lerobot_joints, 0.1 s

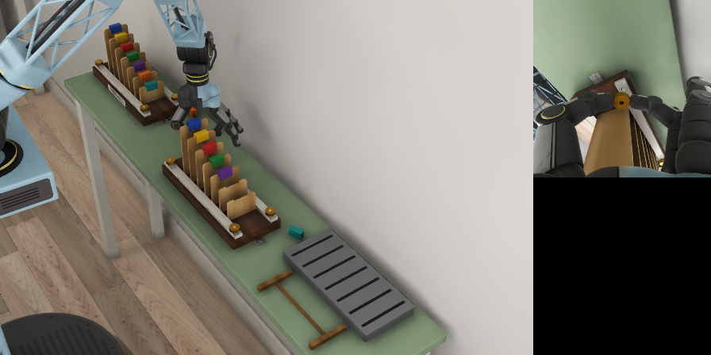R joints 19 44 36 116 -48 38 75, 628 79 83, -2 -6 -100, 91 -42 0, 20, tips 0 -24 157, 30 107 171, 0 20 160, -30 94 176. Torso joints 569. Base. Camera -60 -1420 1284, 40 66 -63, 86 -51 0
{"j1.pos": 19.1, "j2.pos": 44.4, "j3.pos": 35.8, "j4.pos": 115.9, "j5.pos": -48.2, "j6.pos": 38.3, "j7.pos": 75.2, "grip.pos": 13, "thumb_x.pos": 0.0, "thumb_y.pos": -23.6, "thumb_z.pos": 157.1, "index_x.pos": 30.3, "index_y.pos": 106.8, "index_z.pos": 171.0, "middle_x.pos": 0.0, "middle_y.pos": 19.8, "middle_z.pos": 160.2, "ring_x.pos": -30.3, "ring_y.pos": 94.5, "ring_z.pos": 176.2, "t1.pos": 569.1, "forward.pos": 0.0, "left.pos": 0.0, "turn_left.pos": 0.0}

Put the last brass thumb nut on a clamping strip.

{"j1.pos": 19.3, "j2.pos": 45.4, "j3.pos": 35.2, "j4.pos": 115.6, "j5.pos": -49.2, "j6.pos": 37.8, "j7.pos": 76.6, "grip.pos": 4, "thumb_x.pos": 0.0, "thumb_y.pos": -19.3, "thumb_z.pos": 155.4, "index_x.pos": 30.3, "index_y.pos": 107.3, "index_z.pos": 170.7, "middle_x.pos": 0.0, "middle_y.pos": 11.1, "middle_z.pos": 156.4, "ring_x.pos": -30.3, "ring_y.pos": 94.1, "ring_z.pos": 176.4, "t1.pos": 569.1, "forward.pos": 0.0, "left.pos": 0.0, "turn_left.pos": 0.0}
